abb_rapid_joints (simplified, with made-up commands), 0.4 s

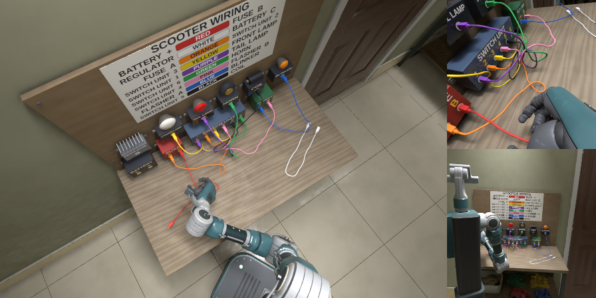R joints 0 13 -5 118 -29 -97 133, 478 -309 80, 71 -12 -69, -39 -89 -24, 22, tips 15 21 124, 15 73 125, 7 43 73, -10 41 64, -22 39 59. Torso joints 740. Base. Camera 264 -163 1127, 17 -29 -94, -87 -49 0
MoveAbsJ [-0.4,13.4,-5.5,118.1,-29.2,-97.1,133.1], v10, fine, tool0;
g_MoveTo 21.6;
Set_thumb [15.0,21.4,124.1];
Set_index [15.0,72.6,125.3];
Set_middle [6.7,43.3,73.4];
Set_ring [-10.1,40.9,64.3];
Set_little [-21.6,39.4,58.5];
Set_torso [740.3];
Set_base [0.0,0.0,0.0];

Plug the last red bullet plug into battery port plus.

MoveAbsJ [-21.0,27.5,-4.8,133.2,-14.6,-75.8,121.4], v300, fine, tool0;
g_MoveTo 21.9;
Set_thumb [15.1,21.2,124.1];
Set_index [15.0,72.3,124.9];
Set_middle [6.6,43.5,73.8];
Set_ring [-10.1,40.5,65.4];
Set_little [-21.4,39.6,58.9];
Set_base [-0.1,-0.2,0.0];
